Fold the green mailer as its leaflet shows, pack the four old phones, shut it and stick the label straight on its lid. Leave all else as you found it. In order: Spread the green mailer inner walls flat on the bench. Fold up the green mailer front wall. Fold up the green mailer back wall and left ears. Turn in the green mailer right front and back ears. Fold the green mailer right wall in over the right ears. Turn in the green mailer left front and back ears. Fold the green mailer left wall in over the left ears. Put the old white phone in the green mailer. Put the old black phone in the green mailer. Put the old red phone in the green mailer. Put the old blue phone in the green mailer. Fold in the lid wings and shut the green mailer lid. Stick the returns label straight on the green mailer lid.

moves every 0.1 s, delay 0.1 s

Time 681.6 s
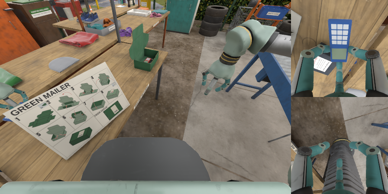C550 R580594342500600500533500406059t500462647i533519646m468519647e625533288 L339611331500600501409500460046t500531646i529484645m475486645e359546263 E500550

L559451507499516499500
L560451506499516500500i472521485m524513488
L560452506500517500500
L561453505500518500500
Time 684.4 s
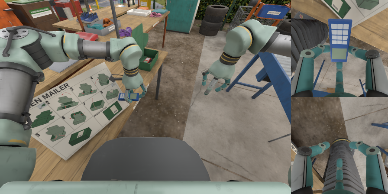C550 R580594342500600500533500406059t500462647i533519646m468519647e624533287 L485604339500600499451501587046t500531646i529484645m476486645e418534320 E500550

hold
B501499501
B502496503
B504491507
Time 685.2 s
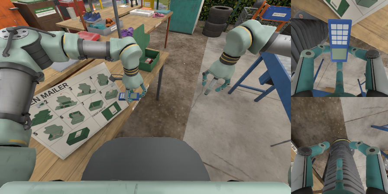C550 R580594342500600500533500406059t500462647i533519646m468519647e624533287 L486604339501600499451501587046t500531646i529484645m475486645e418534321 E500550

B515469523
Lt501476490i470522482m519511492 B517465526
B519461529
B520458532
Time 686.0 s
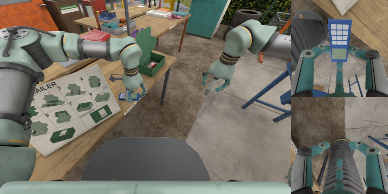C550 R580594342500600500533500406059t500462647i533519646m468519647e623533285 L486604340501600499451501587046t500531646i529484645m475486645e417534321 E500550

B529442544
B531440546
B532438547
B533436548
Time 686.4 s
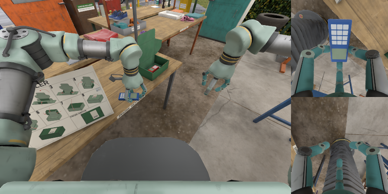C550 R580594342500600500533500406059t500462647i533519646m468519647e622533284 L486604340501600499451501587046t500531646i529484645m475486645e417534321 E500550

Lt501476490i471522482m518510492 B533434550
B534433551
B535431552
B536431552
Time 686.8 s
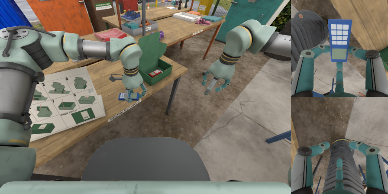C550 R580594342500600500533500406059t500462647i533519646m468519647e622533284 L486604340501600499451501587046t500531646i529484645m475486645e416534321 E500550

B536430553
B536430553
B535430553
B535431552
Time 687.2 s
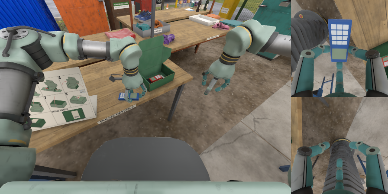C550 R580594342500600500533500406059t500462647i533519646m468519647e622533284 L485604340501600499451501587046t500531646i529484645m475486645e416534321 E500550

Lt501476490 B535431552
Lt501476490 B535432552
Lt501476490i472523483 B535433551
Lt501476490 B534435549
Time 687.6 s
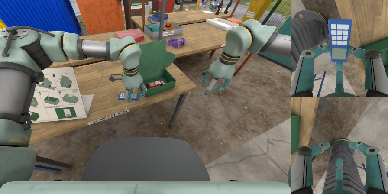C550 R580594342500600500533500406059t500462647i533519646m468519647e622533284 L485604340501600499451501587046t500531646i529484645m475486645e416534321 E500550

B532437548
B531439547
B530440545
B529443543
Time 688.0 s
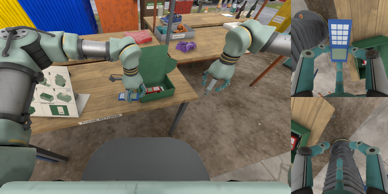C550 R580594342500600500533500406059t500462647i533519646m468519647e622532284 L485604339501600499451501587046t500531646i529484645m475486645e416534320 E500550

B527446541
B525449539
Lt501476490m517509493 B524451536
B522455533
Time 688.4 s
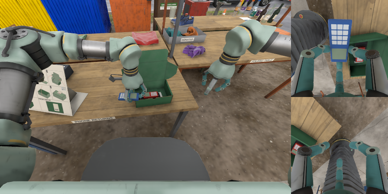C550 R580594342500600500533500406059t500462647i533519646m468519647e622532285 L485604339500600499451501587046t500531646i529484645m475486645e416534320 E500550

B520459531
B518463528
B516466525
B514470522
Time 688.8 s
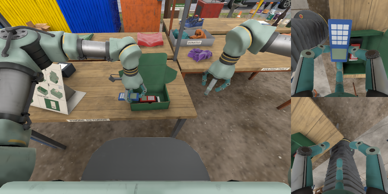C550 R580594342500600500533500406059t500462647i533519646m468519647e624532287 L485604339501600499451501587046t500531646i529484645m475485645e417534320 E500550

B512475519
B510479516
B508484512
B506488509
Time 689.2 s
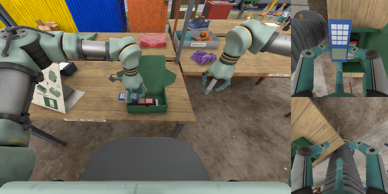C550 R580594342500600500533500406059t500462647i533519646m468519647e624532287 L485604339500600499451501587046t500531646i529484645m475485645e417534320 E500550

B504493506
hold
hold
hold
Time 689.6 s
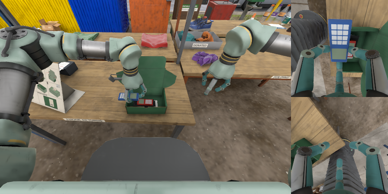C550 R580594342500600500533500406059t500462647i533519646m468519647e624532287 L485604339500600499451501587046t500531646i529484645m475485645e417534320 E500550

L520508513
L542518527
L559526538501500501500
L558526538
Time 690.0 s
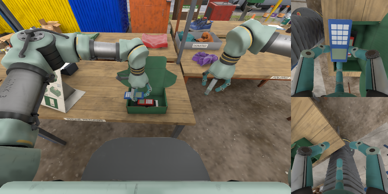C550 R580594342500600500533500406059t500462647i533519646m468519647e625533288 L495608345501600499451501587046t500531646i529484645m475485645e426536323 E500550

L540517525t501476490i473524483
L518507511
Lt501477490
L497498499t501477491i473523484
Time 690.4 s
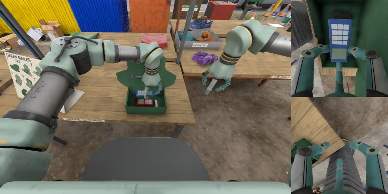C550 R580594342500600500533500406059t500462647i533519646m468519647e624532287 L507614353499600500451500587046t500532646i529485645m475485645e443542325 E500550

hold
Lt501476490i473523483
hold
L499499499
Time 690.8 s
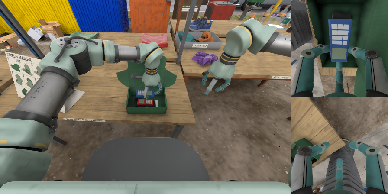C550 R580594342500600500533500406059t500462647i533519646m468519647e625532287 L507614354500600500451500587046t500532646i529485645m475485645e443542325 E500550

L498500500t501477490m516509493
Lt501477490
Lt501476490
hold
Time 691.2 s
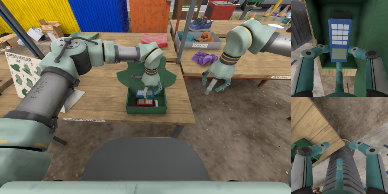C550 R580594342500600500533500406059t500462647i533519646m468519647e625533287 L507615354500600500451500587046t500532646i529485645m475485645e443542326 E500550

hold
L499514499t501477490
L499529499t501477490
L499539498t501476490
L499536499
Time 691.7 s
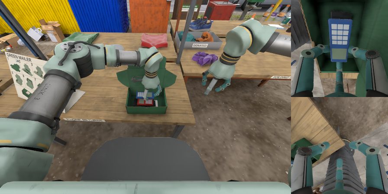C550 R580594342500600500533500406059t500462647i533519646m468519647e625532288 L507621354500600500451500587046t500532646i529485645m475485645e443545326 E500550

L499527498t501477490
L499518499t501477490
L499508499t501476490
hold
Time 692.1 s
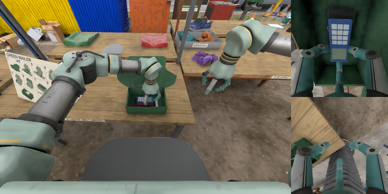C550 R580594342500600500533500406059t500462647i533519646m468519647e625532287 L507631354500600500451500587046t500532646i529485645m475485645e444553326 E500550

Lt501476490
Lt501477490
Lt501477490
Lt501476490
hold
L498498498t501476490
Lt501477490
L498498498t501477490
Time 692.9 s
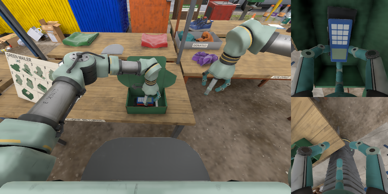C550 R580594342500600500533500406059t500462647i533519646m468519647e625532287 L507631354500600500451500587046t500532646i529485645m475485645e444553326 E500550

Lt501476490i473524483
hold
Lt501477490
Lt501477491m515510493
R493494504497506505500t500508500i493496500m508495500 Lt501488496i485512494m508505497
R481487514491517515500t500512500i490494500m511494500 L499498499t500499500i499500500m501500500
R471482523485527524500t500511500i490494500 L499497499t500501500i501499500m499499500
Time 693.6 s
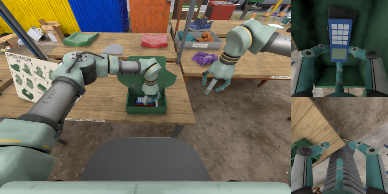C550 R579594342499600499532499405056t500464647i531518646m469518647e624533288 L506631354500600500451500587047t500532646i529485645m475486645e444553326 E500550

R467481526482532529500t500506498i492495498m509495497 L499497499t500502500i502499500m498498500
R467481525481534530500t500502500i498499500m502498500 L499484499t500503500i502499500m497498500
R468482523482534530500t500506498i493496497m508495497 L499462498t500508500i506497500m491495500
R467481523482534531500t500513495i485491492m516491492 L487448496501503498500t500512500i510494500m487493501
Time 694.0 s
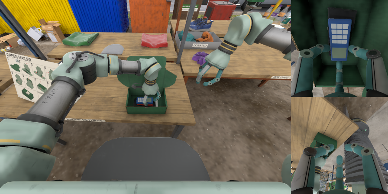C550 R568587351464592486499485401032t500475646i521512646m480512646e619537295 L507630354500600500451500587053t500535646i532482646m473484646e444552326 E500550

R465480525482534531500t500499501i501501501m498501501 L465451491503507496500i507495500
R461477528482534530500 L442466489504512494500
R456474531482533529500 L428478489506515493500
R452473533484530526500 L423485492506517492500
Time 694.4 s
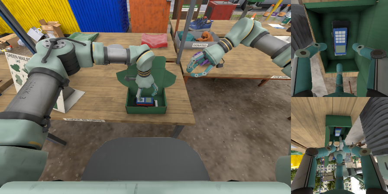C550 R555580361428569490470457415025t500478646i518510645m483510645e617546298 L497614352504600503457499590076t500547646i540477646m461477647e429542324 E500550

R450474533486525523500 L423489495507519491500
R459479526490518516500 L424490501509522489500
R475487515495510509500 L424491508511527487500
L431492516512530486500m499500500
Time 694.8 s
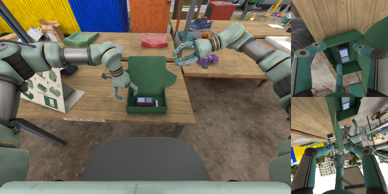C550 R537570374410544507462432437032t500476647i521512646m479512647e613554303 L467609351519598511482493598077t500547646i540477646m460477647e392542308 E500550

R498498499 L445492525513532485500
L458493531513532485500
L472493536514533485500
L485494537514533485500
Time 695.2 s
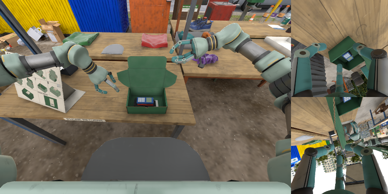C550 R536569375410542509462432438032t500476647i521512646m479512647e613554303 L449607361542590513517478596077t500547646i540477646m460477647e380548298 E500550

L495494538514534484500
L502495532514534484500e528525525
L507497525515535483500
L509498516513529485500
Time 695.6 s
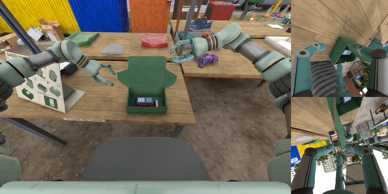C550 R536570375410543509462432438032t500476647i521512646m479512647e613554303 L447605372560580507544460580077t500547646i540477646m459477647e385553303 E500550

L506498508509518491500
hold
hold
L500498498
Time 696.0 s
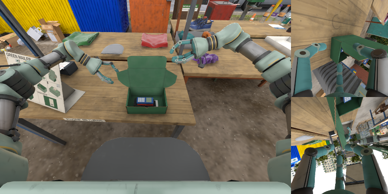C550 R536569374410542509462432438032t500476647i521512646m479512647e613554303 L450604376571570498557445561077t500547646i540477646m459477647e392558308 E500550

L500498499500500500500
hold
hold
L500499498
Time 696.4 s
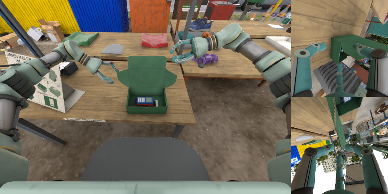C550 R536569374410543509462432438032t500476647i521512646m479512647e613554303 L450604377571570498557445561077t500547646i540477646m459477647e392558309 E500550

hold
hold
R499498498
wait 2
R499499499
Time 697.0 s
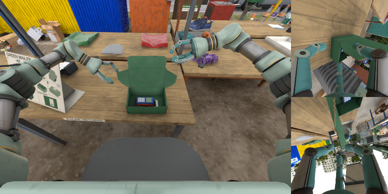C550 R536569374410543509462432438032t500476647i521512646m479512647e613554303 L449604377571570498557445561077t500547646i540477646m459477647e392558308 E500550

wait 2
R492503499 Lt500497500i497502500m503501500
R485506500 Lt500488500i490506500m510506500
R479509501 Lm510506500
R478509501 Lt500489500i490506500m510506500
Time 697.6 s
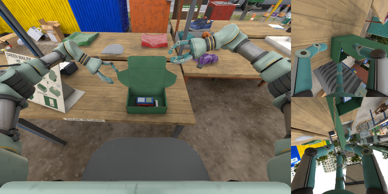C550 R534571375410542509462432438032t500476647i521512646m479512647e612555304 L449604377571570498557445561070t500543646i537479646m463479647e392558309 E500550

R479509501 Lt500497500i496502500m504502499
R481508501502499500500 Lt500489497i486508496m514508495
R487505502513494499500 Lt500499500i499500500m501501500
R491502501527487498500 Lt500492498i490506497m511506497
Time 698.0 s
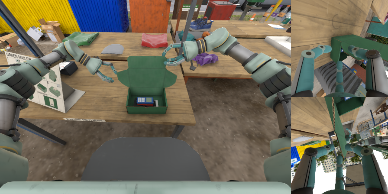C550 R526574376410542509462432437032t500476647i521512646m479512647e609557306 L450604377571570498557445561045t500531646i526485645m474485645e392558308 E500550

R495500497536483497500 Lt500501502i503498502m497498502
R496499492539482497500 Lt500495499i493504498m507504498
R497499487539482497500 Lt500503501i505497502m495497502
R497498483539482497500 Lt500503501
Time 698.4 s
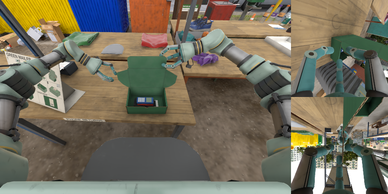C550 R524575375410542508474461412032t500476647i521512646m479512647e607559307 L450604377571570498557445561036t500527646i522488645m478488645e392558308 E500550

R498501481539482496500i500499500m500501500
R497503481540482496500m500503500e509508491
R497508481541485495500i500496500m501504500e512508489
R497512481542489494500e516512484
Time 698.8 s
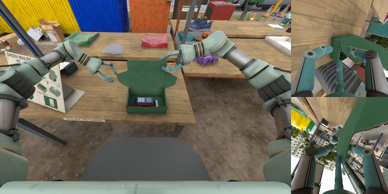C550 R523575369410542509497515401035t500476647i520517647m476508646e612563303 L449604377571570498557445561044t500530647i526485646m474485646e392558309 E500550

R497517482542492493500m503505500
R497520484542494491500i500493499
R497522488542495489500i501492499m506506500
R497524492542495488500i501493499m507506500
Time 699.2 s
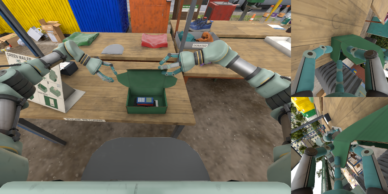C550 R522581364412543522510561421036t500476647i521515647m474509647e618567296 L449604377571570498557445561044t500530647i526485646m474485646e392558309 E500550

R497525497542495486500i501493499m507506500
R498526501539495485500m507507500
R498519502527497488500i501499500m506508500
Ri502501501m504510501
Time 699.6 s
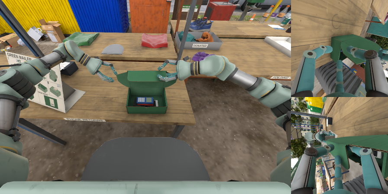C550 R521588363417542537524586455030t500476647i520508646m478507646e621570293 L450604377571570498557445561044t500530647i526485646m474485646e392558309 E500550

Rm504511501
Ri502502501m502511501
R501501499i501503501
Ri501503500m500507500
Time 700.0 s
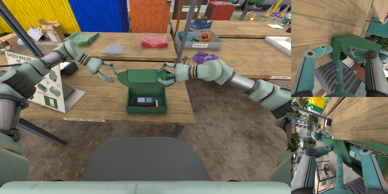C550 R521590364419542540530589466031t500476647i522509647m482513646e621571292 L450605377571570498557445561044t500530647i526485646m474485646e392558309 E500550

Ri500502500
L501499499
Ri499501500m500504501
hold
Rm500503501
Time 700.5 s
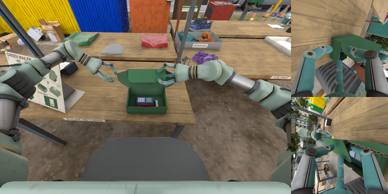C550 R521590363419542540530589466033t500476647i522512647m481516646e621571292 L450604377571570498557445561044t500530647i526485646m474485646e392558309 E500550

Rm499502501 L501499498
hold
Rm499501500
R500499500498500501500t500497500i503501500m496502500
R501492498487501505500t500494500i505503500m493503500
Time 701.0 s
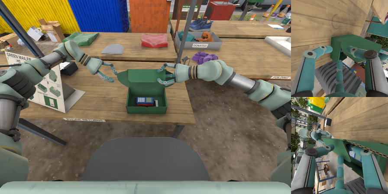C550 R521590364419542540530589466033t500476647i521512647m480515647e621571292 L450605377571570498557445561044t500530647i526485646m474485646e392558309 E500550

R502483497474503511500t500495500m493504500
R502478498464506514500m494504500 L500499499
R502479500460508514500
R501481503459509513500m498501501
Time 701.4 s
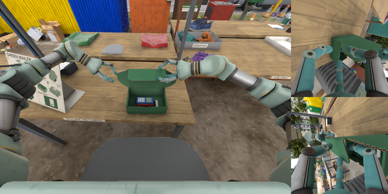C550 R522586363416543532519580443045t500470647i526515647m473517646e620569293 L450605377571570498557445561044t500530647i526485646m474485646e392558309 E500550

R501482504459510512500
R501485505459511511500m501499500
R502487506461512509500m503498500
R509491505468510507500m503497500
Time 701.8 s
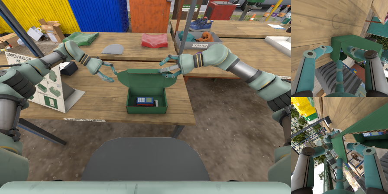C550 R522580364412543520500543410047t500470647i526515647m471518647e617566297 L450605377571570498557445561044t500530647i526485646m474485646e392558309 E500550

R520493503478507504500m502498500
R531496501488503502500
R536497499
R528498498
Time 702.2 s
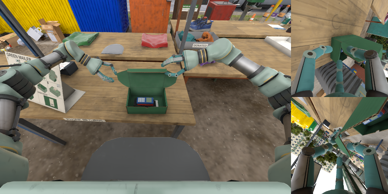C550 R528578366411542515489512401045t500470647i526515647m473515647e618564297 L450605377571570498557445561044t500530647i526485646m474485646e392558309 E500550

R514499498
hold
hold
R499499499
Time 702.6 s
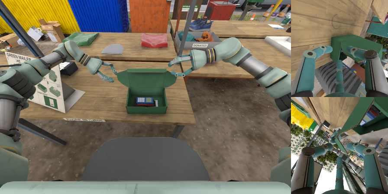C550 R535578366411542515489511401045t500470647i526515647m473515647e620564295 L450605377571570498557445561044t500530647i526485646m474485646e392558309 E500550

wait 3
R500498499
hold
hold
R500499499
hold
hold
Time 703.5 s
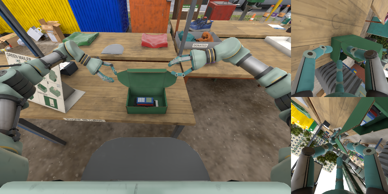C550 R535578366411542515489511401045t500470647i526515647m473515647e620564295 L450605377571570498557445561044t500530647i526485646m474485646e392558309 E500550

R513507500510493492500 L505497497503502500500
R526516501520486484500 L509496497506503500500
R537522502528480478500 L514497497506502500500
R539524501529479477500 L515498497
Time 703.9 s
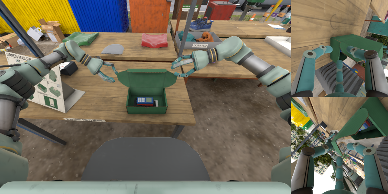C550 R540582366415551513501526403045t500470647i526515647m474515647e620563295 L452604376571571499558442557044t500530647i526485646m474485646e392558308 E500550

R537527501528479478500 L516498498
R532531500526481480500 L516498498
R520539500518487485500 L515499498
R507542500511493491500 L514499498
